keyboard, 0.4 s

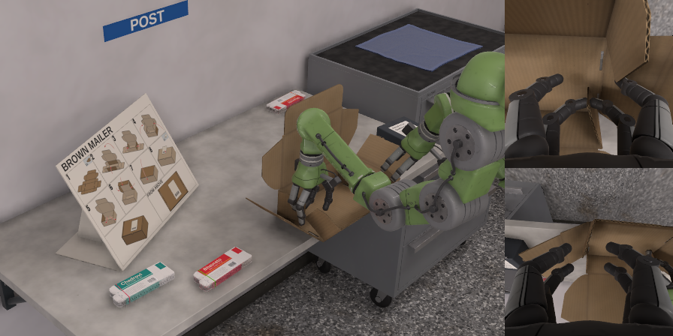R 381 1038 1746, -38 86 34, -62 4 -78, 50, tips 18 -33 147, 18 33 147, -18 33 147, -18 -33 147. L 146 1113 1653, -1 100 1, -70 0 -71, 76, tips 18 46 147, 18 -46 146, -18 -6 139, -18 8 139. Base. Camera 1161, 0 51 86, 100 0 0

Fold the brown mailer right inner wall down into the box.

R> d7 f6 w2 e4 j3 x1
